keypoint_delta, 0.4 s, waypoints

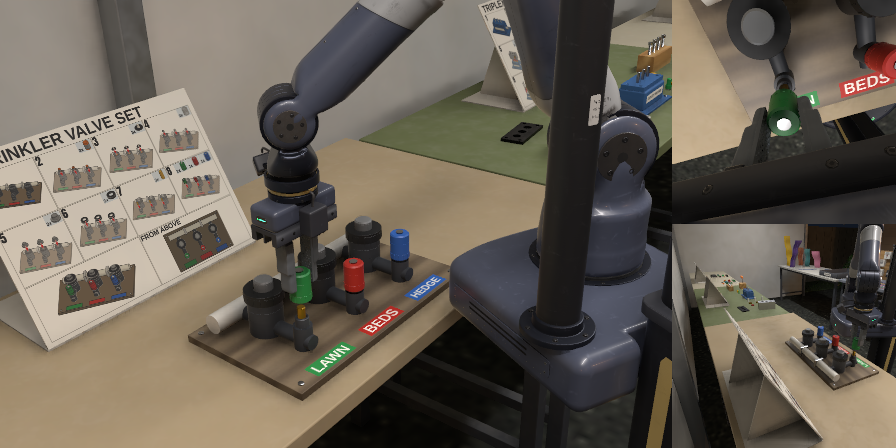R -74 520 896, 0 100 0, 67 0 74, 29. Base. Camera 646, -2 44 90, 100 5 0

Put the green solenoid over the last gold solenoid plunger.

R499503501507500508493500493 B500500500
